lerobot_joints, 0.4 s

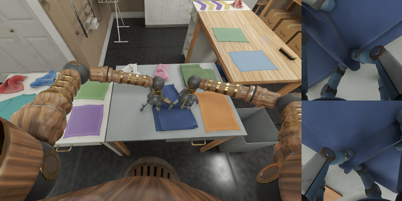R joints 49 70 -114 101 64 -72 42, 605 -210 820, 0 0 -100, 95 33 0, 3, tips 0 -9 177, 117 0 177, 1 14 178, -116 0 177. L joints 25 71 -113 97 66 -71 100, 577 6 819, 0 0 -100, -94 -33 0, 3, tips 0 8 175, 125 0 174, 2 -15 175, -115 0 177. Torso joints 441. Base. Head 5 58. Camera 105 5 1671, 52 5 -85, 9 -100 0
{"right_j1.pos": 49.1, "right_j2.pos": 70.0, "right_j3.pos": -114.3, "right_j4.pos": 101.4, "right_j5.pos": 64.3, "right_j6.pos": -71.6, "right_j7.pos": 41.8, "right_grip.pos": 2, "right_thumb_x.pos": 0.0, "right_thumb_y.pos": -8.8, "right_thumb_z.pos": 177.2, "right_index_x.pos": 116.9, "right_index_y.pos": 0.0, "right_index_z.pos": 176.7, "right_middle_x.pos": 0.7, "right_middle_y.pos": 13.9, "right_middle_z.pos": 177.5, "right_ring_x.pos": -116.0, "right_ring_y.pos": 0.0, "right_ring_z.pos": 177.1, "left_j1.pos": 24.7, "left_j2.pos": 70.5, "left_j3.pos": -113.3, "left_j4.pos": 97.3, "left_j5.pos": 66.4, "left_j6.pos": -71.0, "left_j7.pos": 99.8, "left_grip.pos": 2, "left_thumb_x.pos": 0.0, "left_thumb_y.pos": 8.4, "left_thumb_z.pos": 174.9, "left_index_x.pos": 124.6, "left_index_y.pos": 0.0, "left_index_z.pos": 173.8, "left_middle_x.pos": 1.8, "left_middle_y.pos": -14.6, "left_middle_z.pos": 174.5, "left_ring_x.pos": -115.2, "left_ring_y.pos": 0.0, "left_ring_z.pos": 176.6, "t1.pos": 441.4, "forward.pos": 0.0, "left.pos": 0.0, "turn_left.pos": 0.0, "pan.pos": 5.0, "tilt.pos": 58.0}

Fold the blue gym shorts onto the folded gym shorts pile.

{"right_j1.pos": 49.2, "right_j2.pos": 70.2, "right_j3.pos": -114.1, "right_j4.pos": 101.7, "right_j5.pos": 64.4, "right_j6.pos": -72.0, "right_j7.pos": 42.0, "right_grip.pos": 0, "right_thumb_x.pos": 0.0, "right_thumb_y.pos": 20.3, "right_thumb_z.pos": 154.7, "right_index_x.pos": 115.5, "right_index_y.pos": 0.0, "right_index_z.pos": 177.4, "right_middle_x.pos": -0.3, "right_middle_y.pos": -28.1, "right_middle_z.pos": 143.5, "right_ring_x.pos": -115.6, "right_ring_y.pos": 0.0, "right_ring_z.pos": 177.3, "left_j1.pos": 24.9, "left_j2.pos": 70.8, "left_j3.pos": -113.0, "left_j4.pos": 97.7, "left_j5.pos": 66.7, "left_j6.pos": -71.4, "left_j7.pos": 99.8, "left_grip.pos": 0, "left_thumb_x.pos": 0.0, "left_thumb_y.pos": -16.6, "left_thumb_z.pos": 155.7, "left_index_x.pos": 129.2, "left_index_y.pos": 0.0, "left_index_z.pos": 170.6, "left_middle_x.pos": 0.5, "left_middle_y.pos": 19.7, "left_middle_z.pos": 147.1, "left_ring_x.pos": -115.3, "left_ring_y.pos": 0.0, "left_ring_z.pos": 176.6, "t1.pos": 441.0, "forward.pos": -0.1, "left.pos": -0.1, "turn_left.pos": 0.0, "pan.pos": 4.9, "tilt.pos": 58.0}
